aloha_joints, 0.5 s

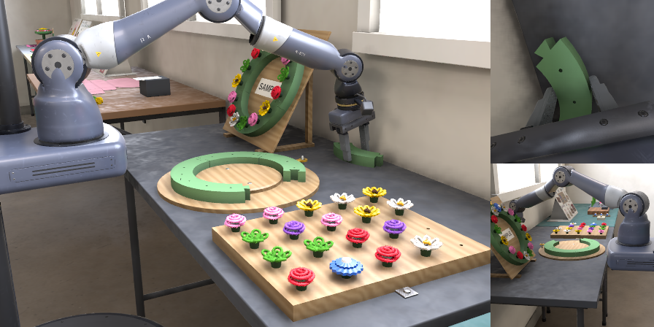R joints 17 75 37 6 57 62, 720 -186 26, 20 3 -98, -97 -14 -20, 52. Torso joints 482. Base. Camera -91 -1260 396, 40 87 -29, 90 -43 -2
[0.305, 1.307, 0.654, 0.107, 0.997, 1.074, 0.48, 0.482, 0.000, 0.000, 0.000]

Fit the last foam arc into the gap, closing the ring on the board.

[0.305, 1.310, 0.653, 0.106, 0.995, 1.074, 0.41, 0.482, 0.000, 0.000, 0.000]
